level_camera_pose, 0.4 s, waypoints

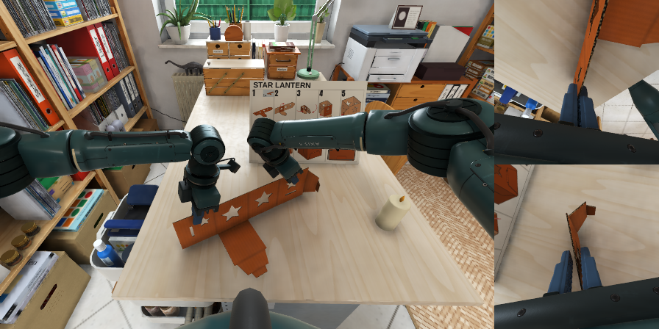R 131 446 456, 45 86 24, 47 0 -88, 14. L -122 446 317, -21 97 -11, 45 0 -89, 1. Base. Camera 552, 0 66 76, 100 0 0
R533612364545586524547500412014 L469612329479597489545500411001 B500500500

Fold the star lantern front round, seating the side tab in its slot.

R533612364545586524547500412000 L469612329478597489545500411000
